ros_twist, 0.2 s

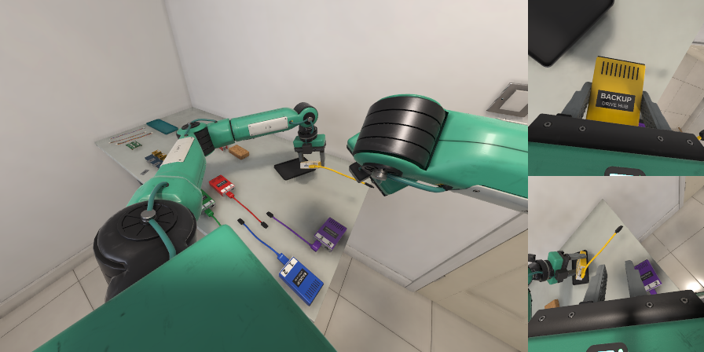R 486 130 325, 68 14 -72, -22 -89 -39, 28. L 644 361 135, 18 -24 -95, 39 -88 29, 70. Camera 112 65 576, 50 56 -66, 75 -67 0

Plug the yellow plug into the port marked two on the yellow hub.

right_twist: {linear: {x: 0.000, y: 0.000, z: 0.000}, angular: {x: 0.00, y: 0.00, z: 0.00}}
right_gripper: {position: 0.028}
left_twist: {linear: {x: 0.050, y: 0.105, z: -0.027}, angular: {x: 0.26, y: -0.42, z: -0.51}}
left_gripper: {position: 0.060}
